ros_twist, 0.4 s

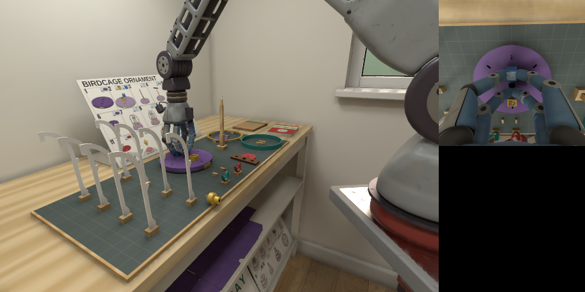R 728 -406 851, 0 1 -100, -58 -81 -1, 13, tips 18 -15 145, 18 14 145, -18 5 145, -18 -4 145. Base. Camera 641 311 1105, -4 -94 -33, -100 5 -2

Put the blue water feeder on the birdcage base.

twist: {linear: {x: 0.000, y: 0.000, z: -0.013}, angular: {x: 0.00, y: 0.00, z: 0.00}}
gripper: {position: 0.000}
thumb: {thumb_x: 0.000, thumb_y: 0.000, thumb_z: 0.000}
index: {index_x: 0.000, index_y: 0.000, index_z: 0.000}
middle: {middle_x: 0.000, middle_y: 0.000, middle_z: 0.000}
ring: {ring_x: 0.000, ring_y: 0.000, ring_z: 0.000}
cmd_vel: {linear: {x: 0.000, y: 0.000}, angular: {z: 0.000}}
